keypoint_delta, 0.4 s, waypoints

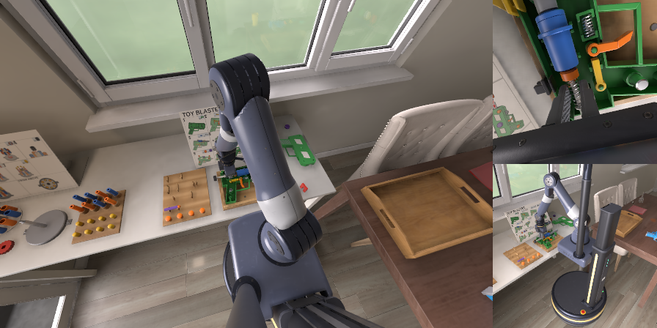R -80 727 395, 0 100 0, 25 0 -97, 17. Base. Head -13 58. Camera 1519, 0 85 53, 100 0 0

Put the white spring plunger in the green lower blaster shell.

R521501505503499491499499510 B500500500
